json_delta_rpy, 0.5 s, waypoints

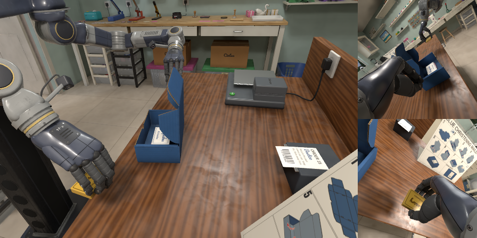R 371 -258 119, 0 0 -100, 97 -23 0, 45, tips 15 15 124, 21 75 125, 4 75 125, -13 75 121, -28 71 109. L 476 202 134, 0 -47 -88, 0 88 -47, 0, tips 14 -39 124, 21 -48 125, 4 -49 125, -13 -51 122, -28 -90 109. Base. Camera 589 -541 448, -10 84 -54, 100 9 -4

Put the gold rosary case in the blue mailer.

{"right": {"position": {"x": 21.2, "y": 198.0, "z": -0.9}, "rotation": {"roll": 0.2, "pitch": -0.2, "yaw": 13.6}, "grip": 0.31, "thumb": {"thumb_x": -0.1, "thumb_y": 21.0, "thumb_z": -4.0}, "index": {"index_x": -0.2, "index_y": -11.0, "index_z": -1.9}, "middle": {"middle_x": 0.2, "middle_y": -6.8, "middle_z": -1.8}, "ring": {"ring_x": 0.1, "ring_y": -2.2, "ring_z": -0.1}, "little": {"little_x": 0.1, "little_y": -0.1, "little_z": 0.0}}, "left": {"position": {"x": -0.1, "y": 0.3, "z": -0.3}, "thumb": {"thumb_x": 1.1, "thumb_y": -3.1, "thumb_z": -1.1}, "index": {"index_x": -0.1, "index_y": -2.0, "index_z": 0.0}, "middle": {"middle_x": -0.8, "middle_y": 0.4, "middle_z": -0.5}, "ring": {"ring_x": -0.1, "ring_y": -0.2, "ring_z": 0.0}, "little": {"little_x": 0.3, "little_y": -0.1, "little_z": 0.1}}, "base": {"forward": 0.1, "left": 0.0, "turn_left": 0.0}}
